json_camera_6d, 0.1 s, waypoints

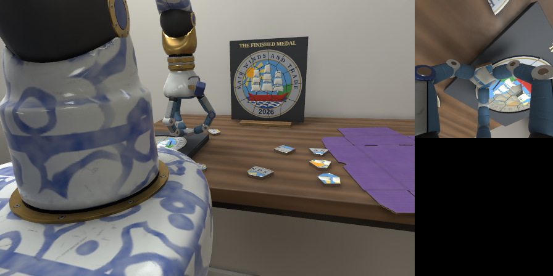R -49 -9 688, 6 96 29, -100 4 7, 31, tips 0 -24 132, 20 11 131, -21 11 131. Base. Camera 246, -5 -95 -30
{"arm": {"position": [-0.049, -0.009, 0.688], "rotation": [-0.054, 0.292, -0.955, -0.997, 0.038, 0.067], "gripper": 0.031, "thumb": [0.000, -0.024, 0.132], "index": [0.020, 0.011, 0.131], "middle": [-0.021, 0.011, 0.131]}, "base": [0.000, 0.000, 0.000]}

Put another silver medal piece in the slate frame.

{"arm": {"position": [-0.131, -0.004, 0.722], "rotation": [-0.017, 0.295, -0.955, -0.998, 0.045, 0.031], "gripper": 0.016, "thumb": [0.000, -0.019, 0.129], "index": [0.012, 0.007, 0.127], "middle": [-0.014, 0.007, 0.128]}, "base": [0.000, 0.000, 0.000]}
